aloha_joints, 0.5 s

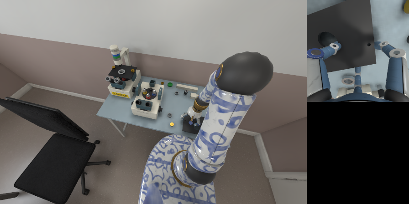R joints -5 23 -13 136 16 22 -63, 376 -39 23, 1 1 -100, 75 66 1, 84, tips 0 -51 146, 43 25 146, -43 25 146. Torso joints 463. Base. Camera 10 164 716, 55 11 -83, 19 -98 0
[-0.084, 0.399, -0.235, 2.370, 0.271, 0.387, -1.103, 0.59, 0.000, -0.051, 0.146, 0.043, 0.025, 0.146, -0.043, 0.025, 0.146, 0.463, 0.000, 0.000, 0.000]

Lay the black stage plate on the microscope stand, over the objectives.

[-0.252, 0.231, -0.304, 2.289, 0.135, 0.625, -0.871, 0.49, 0.000, -0.014, 0.136, -0.004, -0.004, 0.123, 0.004, -0.004, 0.123, 0.463, 0.000, 0.000, 0.000]
